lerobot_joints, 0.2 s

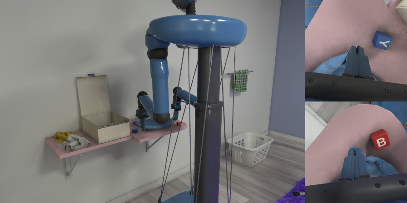R joints -5 -13 123 1 -106 -53, 371 -188 51, 5 1 -100, -85 53 -3, 3. L joints -14 -12 122 0 -106 -44, 370 146 52, 5 -1 -100, 84 53 4, 3. Torso joints 704. Base. Camera -892 1002 556, 78 -59 -21, -60 -80 -1
{"right_j1.pos": -5.3, "right_j2.pos": -13.1, "right_j3.pos": 122.7, "right_j4.pos": 0.5, "right_j5.pos": -106.1, "right_j6.pos": -52.6, "right_grip.pos": 3, "left_j1.pos": -14.2, "left_j2.pos": -12.2, "left_j3.pos": 122.0, "left_j4.pos": -0.2, "left_j5.pos": -106.0, "left_j6.pos": -43.6, "left_grip.pos": 4, "t1.pos": 703.8, "forward.pos": 0.0, "left.pos": 0.0, "turn_left.pos": 0.0}

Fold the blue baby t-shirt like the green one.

{"right_j1.pos": -5.0, "right_j2.pos": -14.2, "right_j3.pos": 124.5, "right_j4.pos": 0.4, "right_j5.pos": -105.1, "right_j6.pos": -44.0, "right_grip.pos": 4, "left_j1.pos": -14.3, "left_j2.pos": -13.4, "left_j3.pos": 124.0, "left_j4.pos": -0.8, "left_j5.pos": -105.3, "left_j6.pos": -34.6, "left_grip.pos": 4, "t1.pos": 703.8, "forward.pos": 0.2, "left.pos": 0.1, "turn_left.pos": 0.0}
